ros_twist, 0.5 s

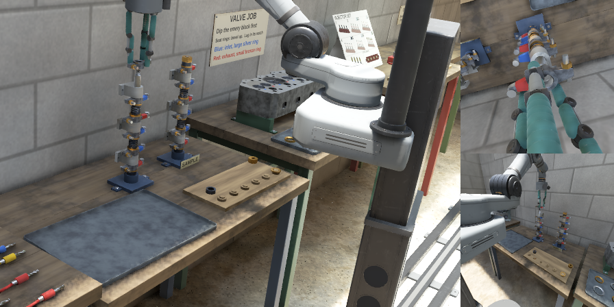R 668 -26 382, 1 -1 -100, -27 96 -2, 38. Base. Camera -172 1478 812, 31 -87 -37, -92 -38 12

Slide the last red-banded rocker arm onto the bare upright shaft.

twist: {linear: {x: 0.001, y: 0.000, z: -0.062}, angular: {x: 0.00, y: 0.00, z: 0.00}}
gripper: {position: 0.035}
cmd_vel: {linear: {x: 0.000, y: 0.000}, angular: {z: 0.000}}
